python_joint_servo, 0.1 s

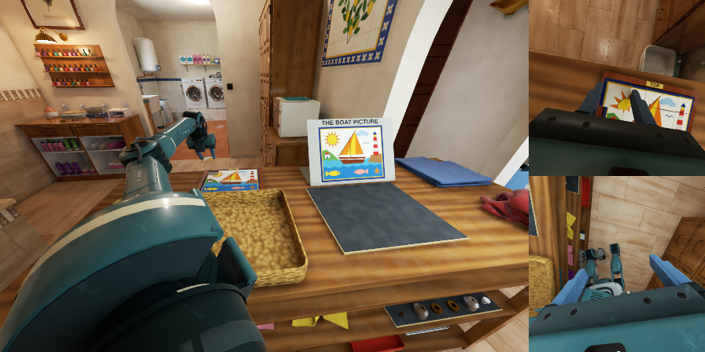R joints 162 37 -125 90 -37 106 -137, 357 -214 398, 0 0 -100, 0 -100 0, 110. L joints 108 93 -97 43 -103 71 10, 270 864 111, 22 38 -90, 87 -49 1, 49. Torso joints 351. Base. Head 57 30. Camera 79 76 444, 47 73 -50, 84 -55 0
right.servo_j([2.819, 0.639, -2.181, 1.575, -0.653, 1.853, -2.383])
right.gripper.move(0.110)
left.servo_j([1.887, 1.628, -1.685, 0.744, -1.801, 1.242, 0.179])
left.gripper.move(0.049)
torso.move(0.351)
base.move(0.000, 0.000, 0.000)
head.move(0.994, 0.523)

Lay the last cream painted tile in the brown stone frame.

left.servo_j([1.815, 1.639, -1.767, 0.753, -1.693, 1.141, 0.198])
left.gripper.move(0.043)
